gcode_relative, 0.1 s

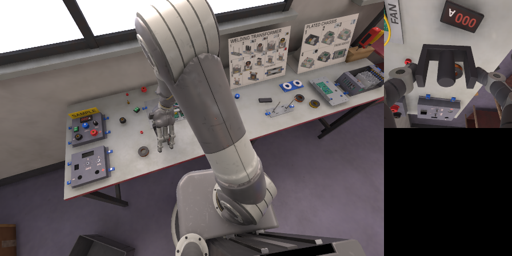R 428 261 108, -11 32 -94, -94 -34 0, 74, tips 0 -52 176, 30 95 176, 0 45 177, -30 95 176. Base. Camera 6 149 852, 49 -7 -87, -13 -99 0

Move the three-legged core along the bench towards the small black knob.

G91 G1 X3.4 Y-22.2 Z4.9 A0.0 B0.0 C0.0 S58.9
